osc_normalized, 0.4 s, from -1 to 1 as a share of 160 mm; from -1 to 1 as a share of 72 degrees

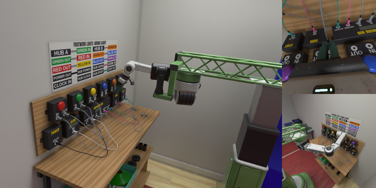R 895 -215 258, 41 0 -91, 0 100 0, 14. Base. Camera 210 1095 753, 32 -89 -33, -92 -37 9

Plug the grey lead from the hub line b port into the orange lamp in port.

[0.069, -0.002, -0.002, 0.000, 0.000, 0.000, 1.00, 0.000, 0.000, 0.000]
